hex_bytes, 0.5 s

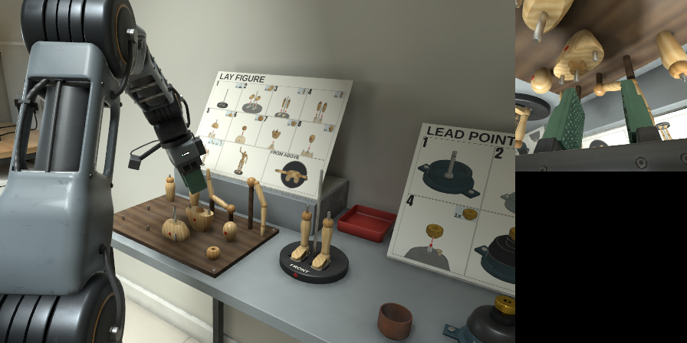R -133 281 778, 32 94 13, -41 1 91, 40. Base. Camera 387, 1 31 95, 100 -3 0

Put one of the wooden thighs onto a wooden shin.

A5AD467A772B7F85F993F800800800
